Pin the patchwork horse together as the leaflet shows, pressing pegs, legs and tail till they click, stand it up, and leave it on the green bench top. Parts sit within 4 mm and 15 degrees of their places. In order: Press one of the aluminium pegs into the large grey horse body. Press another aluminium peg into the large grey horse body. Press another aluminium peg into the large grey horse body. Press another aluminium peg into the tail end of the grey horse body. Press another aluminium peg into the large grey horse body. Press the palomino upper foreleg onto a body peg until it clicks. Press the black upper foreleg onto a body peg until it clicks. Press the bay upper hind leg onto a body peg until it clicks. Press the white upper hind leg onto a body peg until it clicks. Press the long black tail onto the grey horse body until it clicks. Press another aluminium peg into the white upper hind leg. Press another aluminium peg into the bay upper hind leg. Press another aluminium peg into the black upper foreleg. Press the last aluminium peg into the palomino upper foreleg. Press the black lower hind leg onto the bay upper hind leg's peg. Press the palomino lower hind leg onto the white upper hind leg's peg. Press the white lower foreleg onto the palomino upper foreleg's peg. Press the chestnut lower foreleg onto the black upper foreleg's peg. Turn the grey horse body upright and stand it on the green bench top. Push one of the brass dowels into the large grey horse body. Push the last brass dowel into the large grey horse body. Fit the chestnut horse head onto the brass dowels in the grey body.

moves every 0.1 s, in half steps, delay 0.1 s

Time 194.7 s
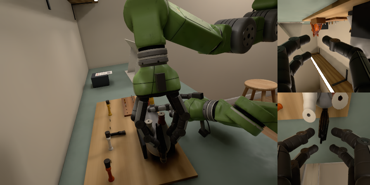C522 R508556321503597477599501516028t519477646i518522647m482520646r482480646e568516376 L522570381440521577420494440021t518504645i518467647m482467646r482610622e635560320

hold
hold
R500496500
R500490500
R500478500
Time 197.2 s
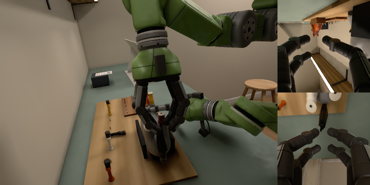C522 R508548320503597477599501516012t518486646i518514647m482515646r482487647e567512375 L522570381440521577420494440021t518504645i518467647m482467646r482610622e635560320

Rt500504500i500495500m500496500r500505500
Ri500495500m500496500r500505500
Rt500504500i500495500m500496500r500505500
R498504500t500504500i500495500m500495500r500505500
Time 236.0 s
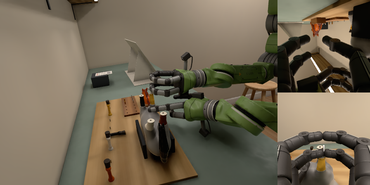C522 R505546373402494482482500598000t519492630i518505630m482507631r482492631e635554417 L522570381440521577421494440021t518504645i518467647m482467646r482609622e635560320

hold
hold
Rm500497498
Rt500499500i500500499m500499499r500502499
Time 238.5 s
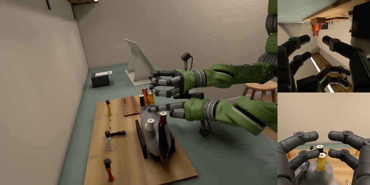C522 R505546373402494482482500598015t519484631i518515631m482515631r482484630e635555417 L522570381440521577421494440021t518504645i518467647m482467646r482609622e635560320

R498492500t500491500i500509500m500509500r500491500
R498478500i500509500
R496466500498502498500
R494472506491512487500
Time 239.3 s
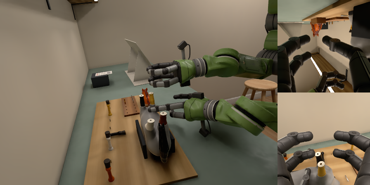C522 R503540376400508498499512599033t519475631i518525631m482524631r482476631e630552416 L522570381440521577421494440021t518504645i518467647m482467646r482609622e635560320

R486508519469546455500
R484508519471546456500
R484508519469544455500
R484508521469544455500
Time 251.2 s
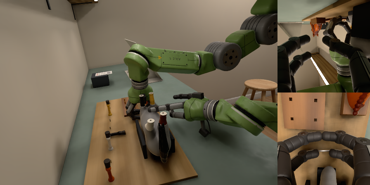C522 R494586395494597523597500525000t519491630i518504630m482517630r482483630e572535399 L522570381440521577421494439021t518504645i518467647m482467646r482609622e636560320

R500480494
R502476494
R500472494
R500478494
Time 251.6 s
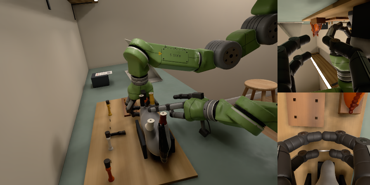C522 R494582394494597524597500525000t519491630i518504630m482517630r482483630e572533398 L522570381440521577421494439021t518504645i518467647m482467646r482609622e636560320

R500488496
Ri500498499
hold
hold
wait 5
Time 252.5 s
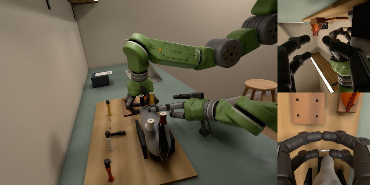C522 R495579393494597524597500525000t519491630i518504630m482517630r482483630e572532398 L522570381440521577421494439021t518504645i518467647m482467646r482609622e636560320

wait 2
R486504499500504500500
R470506498500508500500
R454510496500514500500
R440512495500518500500
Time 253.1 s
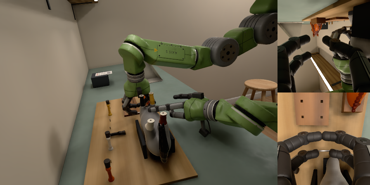C522 R490579393495597524598500521000t519491630i518504630m482517630r482483630e568530397 L522570381440521577421494440021t518504645i518467647m482467646r482609622e635560320

R430514494500520500500
R426516496498522500500
R436516495498518502500
R450514496500514502500
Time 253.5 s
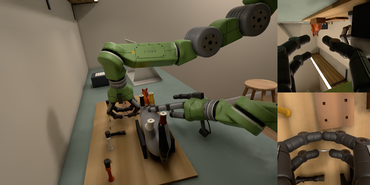C522 R476583392500597524600499506000t519491630i518504630m482517630r482483630e553520395 L522570381440521577421494439021t518504645i518467647m482467646r482609622e636560320

R472516498500508502500
R490518497
R498518498
R498508500
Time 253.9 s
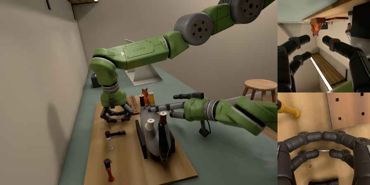C522 R471586391501597524600499501000t519491630i518504630m482517630r482483630e544509393 L522570381440521577421494439021t518504645i518467647m482467646r482609622e636560320

R500504500
hold
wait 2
Rt500500499i500499499
Rt500494500i500507500m500501499r500499499
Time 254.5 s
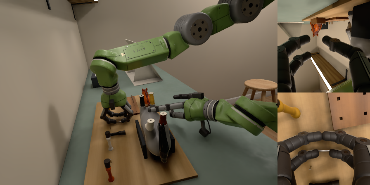C522 R471587391500597524600500501000t519491630i518504630m482517630r482483630e544509393 L522570381440521577421494439021t518504645i518467647m482467646r482609622e636560320

Rt500487501i500517500m500505500r500495500
Rt500485501i500520500m500507500r500492500
Rm500507501
R500498500
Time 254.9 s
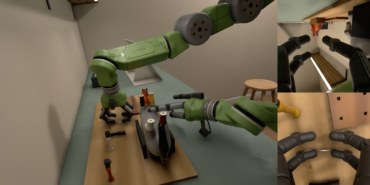C522 R471587391500597524600500501026t519478631i518519630m482522630r482478630e544509393 L522570381440521577421494439021t518504645i518467647m482467646r482609622e636560320

R500490500t500499500
R500480500
R502474500
R500470500
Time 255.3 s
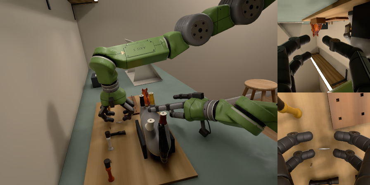C522 R471584391500597524600500501033t519475631i518525630m482524631r482475630e545510393 L522570381440521577421494439021t518504645i518467647m482467646r482609622e636560320

R502478500
R500488500
R500496500
hold
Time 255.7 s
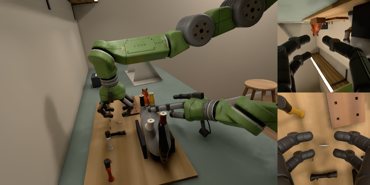C522 R471580391500597524600500501033t519475631i518525630m482525631r482475630e545510394 L522570381440521577421494439021t518504645i518467647m482467646r482609622e636560320

hold
R502500498500512502500t500504500i500498500m500497500r500503500
R504500496498526504500t500506500i500495500m500495500r500505500
R504500496496538504500m500495500
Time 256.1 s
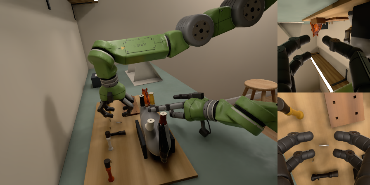C522 R471580391501597524600501495031t519477631i518524630m482524631r482476630e545510393 L522570381440521577421494439021t518504645i518467647m482467646r482609622e636560320

R504500496496550504500i500496500m500495500r500505500
R506500494494558504500t500502500i500496500m500495500r500505500
R508500495494564506500i500496500
R508502495494566506500t500502500
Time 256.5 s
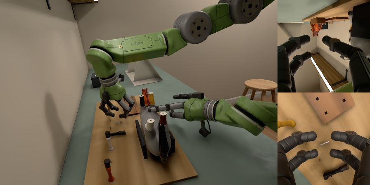C522 R473580390506598519591503458021t519482631i518519630m482518631r482482630e544508394 L522570381440521577421494439021t518504645i518467647m482467646r482609622e636560320

R508502495494568506500t500500499m500498499r500502499
R508500495494568506500t500502498i500495498m500494497r500505498
R508500495494568506500t500499500i500500501m500499500r500501500
R508500495494566506500t500502500i500497499m500497499r500503499
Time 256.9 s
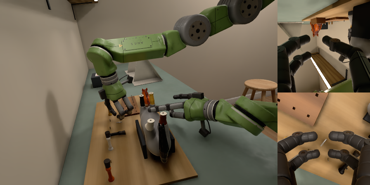C522 R474580389509599511559504419016t519483629i518515629m482514629r482486629e544510396 L522570381440521577421494439021t518504645i518467647m482467646r482609622e636560320

R510502495494564504500t500501501i500501501m500503501r500498501
R508502495496556504500m500502501r500498501
R506500496496546504500
R504500496496534502500
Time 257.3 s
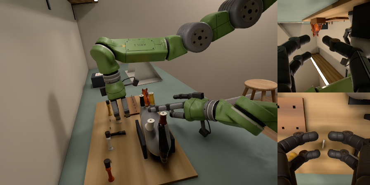C522 R476580387508600503518502402015t519484630i518515630m482515630r482485630e547516398 L522570381440521577421494439021t518504645i518467647m482467646r482609622e636560320

R504502498498524502500
R502500498500514502500
R502502500500508500500
hold
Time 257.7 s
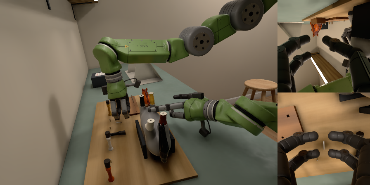C522 R477581387507600500502500400015t519484630i518515630m482515630r482484630e548519399 L522570381440521577421494439021t518504645i518467647m482467646r482609622e636560320

hold
hold
R500508500
R502516500
R502522498
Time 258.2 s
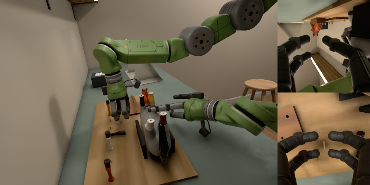C522 R477582387507600500501500400015t519484630i518515630m482515630r482484630e548519399 L522570381440521577421494439021t518504645i518467647m482467646r482609622e636560320

R502526498
R502522500
R502516500
R500510500
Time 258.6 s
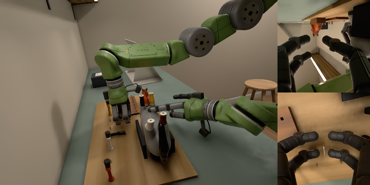C522 R477587387507600500501500400015t519484630i518515630m482515630r482484630e549520399 L522570381440521577421494439021t518504645i518467647m482467646r482609622e636560320

R500506500
hold
hold
hold
hold
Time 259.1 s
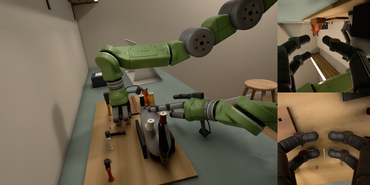C522 R477587387507600500501500400015t519484630i518515630m482515630r482484630e549520399 L522570381440521577421494439021t518504645i518467647m482467646r482609622e636560320

R500502498
R500504498
R500508498
R500510500
hold
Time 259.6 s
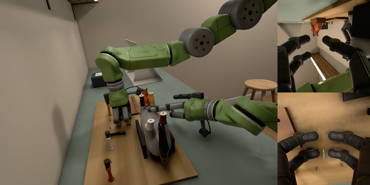C522 R477588387507600500501500400015t519484630i518515630m482515630r482484630e549520399 L522570381440521577421494439021t518504645i518467647m482467646r482610622e636560320

Lr500497503
hold
Rm500501501
Rt500503501i500498501m500498501r500502501 Lr500498502
Rt500505500i500496500m500496500r500504500
Rt500505500i500495500
Rt500504500i500495500m500495501r500505501
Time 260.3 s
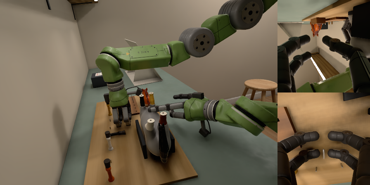C522 R477588387506600500501500400011t519487631i518514631m482514630r482486630e549520399 L522570381440521577421494439021t518504645i518467647m482467646r482609622e636560320

Rt500503500i500495500m500496501r500504501
Rt500503500i500495500m500496501r500504501
Rt500504500i500495500m500495500r500505500
Rt500504500i500496500m500495500r500505500
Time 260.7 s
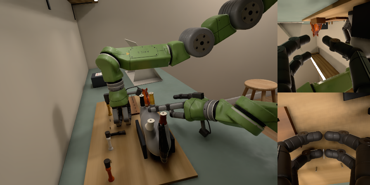C522 R477588387506600500501500400001t519491631i518508631m482509631r482491631e549520399 L522570381440521577421494439021t518504645i518467647m482467646r482609622e636560320

Rt500500499i500499500m500499500r500501500
Rt500500498i500497497m500497498r500503498
Ri500497497
Rt500502498i500496497m500496497r500504497
Rt500501499i500498499m500497498r500503498
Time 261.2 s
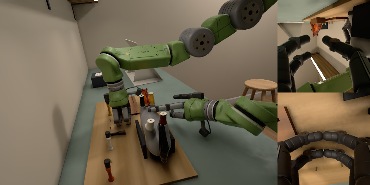C522 R477589387507600500501500400000t519492630i518505630m482507630r482492630e549520399 L522570381440521577421494439021t518504645i518467647m482467646r482609622e636560320

Rt500501500
hold
Rr500503499
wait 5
R502496500
R502488500
R498484500
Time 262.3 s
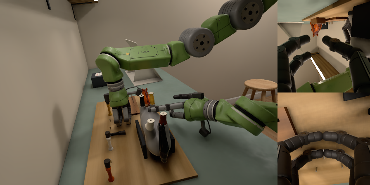C522 R477588387507600500501500400000t519492630i518505630m482507630r482492630e549520399 L522570381440521577421494439021t518504645i518467647m482467646r482609622e636560320

R498484500
R500482500
R500478500
R498474500
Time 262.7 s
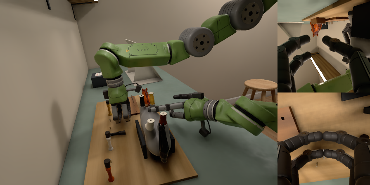C522 R477585387507600500501500400000t519492630i518505630m482507630r482492630e549520399 L522570381440521577421494439021t518504645i518467647m482467646r482609622e636560320

R498472500
R498480500
hold
hold
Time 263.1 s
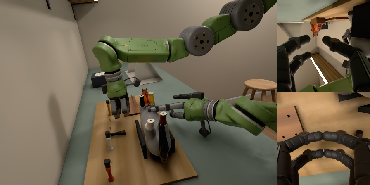C522 R477579387507600500501500400000t519492630i518505630m482507630r482492630e548519399 L522570381440521577421494439021t518504645i518467647m482467646r482609622e636560320

hold
R500498498
R500486498500496500500
R502470498498492502500
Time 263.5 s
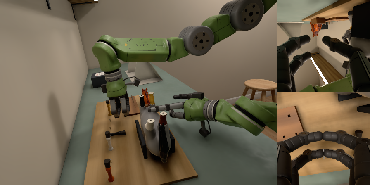C522 R477579387507600500501500400000t519492630i518505630m482507630r482492630e548519399 L522570381440521577421494439021t518504645i518467647m482467646r482609622e636560320

R504462498496478504500
R508462499496464504500
R508458497494452506500
R508454495493446507500
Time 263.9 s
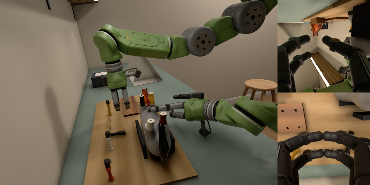C522 R478571387504600498521497402000t519492630i518505630m482507630r482492630e550520399 L522570381440521577421494439021t518504645i518467647m482467646r482609622e636560320

R510452497493446507500
R510452497494446506500
R510452497492444505500
R510452495491444507500
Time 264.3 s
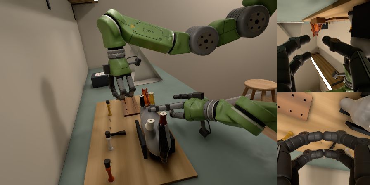C522 R480560386500600493558495419000t519492630i518505630m482507630r482492630e553519400 L522570381440521577421494439021t518504645i518467647m482467646r482609622e636560320

R508452495493444507500
R508452495494444506500e506464506 Le500500500
R508452497492444505500e507456507 Le500500500
R508452497491444507500e509452509 Le500500500
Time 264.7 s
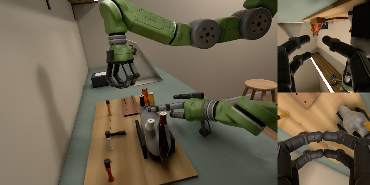C522 R482549384498599487586495450000t519492630i518505630m482507630r482492630e554514402 L522570381440521577421494439021t518504645i518467647m482467646r482609622e636560320

R508452497493446507500e507454507 Le500500500
R510456495495446508500e506460504 Le500500500
R508462495499446510500
R508470495503448512500
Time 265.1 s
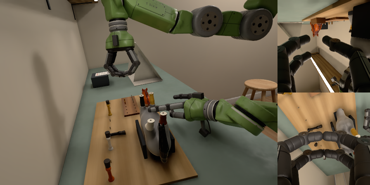C522 R484539384499598482599499489000t519492630i518505630m482507630r482492630e556505403 L522570381440521577421494439021t518504645i518467647m482467646r482609622e636560320

R509482493511450513500
R509492493517450517500
R511498493519452520500
R510498495521452520500
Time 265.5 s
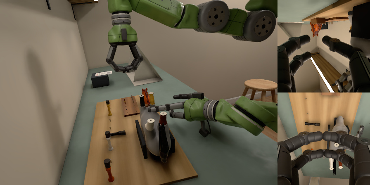C522 R486536382493599489596510527000t519492630i518505630m482507630r482492630e560502401 L522570381440521577421494439021t518504645i518467647m482467646r482609622e636560320

R510500495521452520500
R508502495519456520500
R506502496513472513500
R502500498
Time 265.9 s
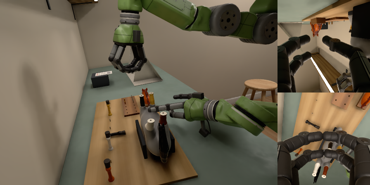C522 R488536382480598499579517558000t519492630i518505630m482507630r482492630e567505399 L522570381440521577421494439021t518504645i518467647m482467646r482609622e636560320

hold
hold
hold
hold
R504502498507480509500
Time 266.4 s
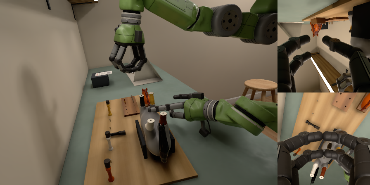C522 R488536382479598499578517560000t519492630i518505630m482507630r482492630e569506398 L522570381440521577421494439021t518504645i518467647m482467646r482609622e636560320

R508502495517460517500
R510500495520452522500
R510500495522452522500
R510502495522454520500
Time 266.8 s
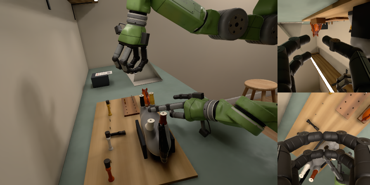C522 R489536381469595503560517578000t519492630i518505630m482507630r482492630e575510398 L522570381440521577421494439021t518504645i518467647m482467646r482609622e636560320

R510502495521454520500e540538503 Le502500500
R510502495520452522500e540546507 Le502500500
R510502497520454522500e539550509 Le500500500
R512504497518460526500e547552512 Le498500500
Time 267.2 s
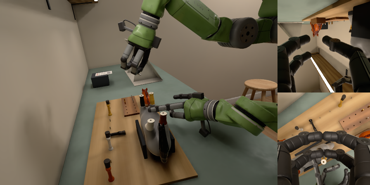C522 R491536380453588504526510596000t519492630i518505630m482507630r482492630e584518398 L522570381440521577421494440021t518504645i518467647m482467646r482609622e636560320

R515506493514466531500
R519510491509474539500
R521510490502482546500
R523512488498488552500
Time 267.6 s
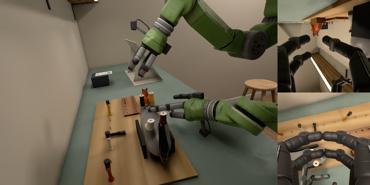C522 R494536378434575498499502600000t519492630i518505630m482507630r482492630e597530402 L522570381440521577421494440021t518504645i518467647m482467646r482609622e636560320

R525514488496490554500
R525514488494490556500
R525514488493492558500
R523516488493492558500
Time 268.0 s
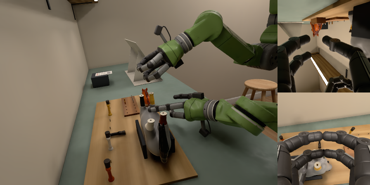C522 R499538376411544490490501599000t519492630i518505630m482507630r482492630e618543409 L522570381440521577421494440021t518504645i518467647m482467646r482609622e635560320

R521516488494492556500
R517514487494492546500
R513514489495492534500
R505516492496494520500
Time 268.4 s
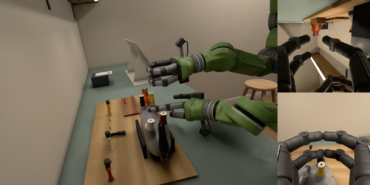C522 R504539373402506484484500599000t519492630i518505630m482507630r482492630e633551416 L522570381440521577421494440021t518504645i518467647m482467646r482609622e635560320

R500518496
R498516498500500502500
R496512500
R496506500
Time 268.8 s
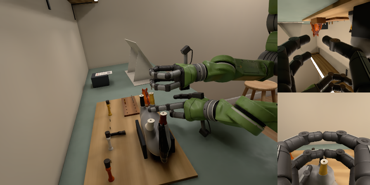C522 R505541372402497481481500598000t519492630i518505630m482507630r482492630e635553417 L522570381440521577421494440021t518504645i518467647m482467646r482609622e635560320

hold
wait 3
R496504500
hold
hold
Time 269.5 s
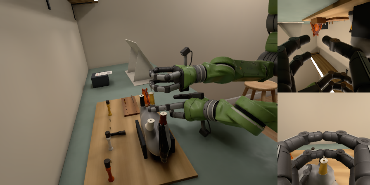C522 R504542372402497481481500598000t519492630i518505630m482507630r482492630e634554417 L522570381440521577421494440021t518504645i518467647m482467646r482609622e635560320

hold
R498504498
R498506498
R498506498
R498506500
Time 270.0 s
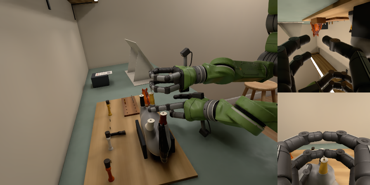C522 R505543372402497481481500598000t519492630i518505630m482507630r482492630e634554417 L522570381440521577421494440021t518504645i518467647m482467646r482609622e635560320

hold
R498502500
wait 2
R498502500
hold
R498504500
hold
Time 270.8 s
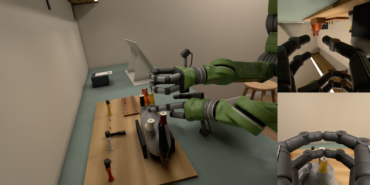C522 R505544372402497481481500598000t519492630i518505630m482507630r482492630e635554417 L522570381440521577421494440021t518504645i518467647m482467646r482609622e635560320

R498504500
R498504500
R498504500
R498506498
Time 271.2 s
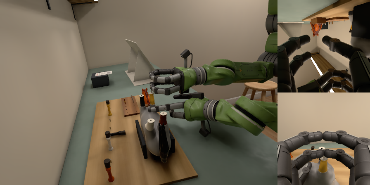C522 R505544372402497481481500598000t519492630i518505630m482507630r482492630e635554417 L522570381440521577421494440021t518504645i518467647m482467646r482609622e635560320

R498506498500500500500
Rm500497499
hold
hold
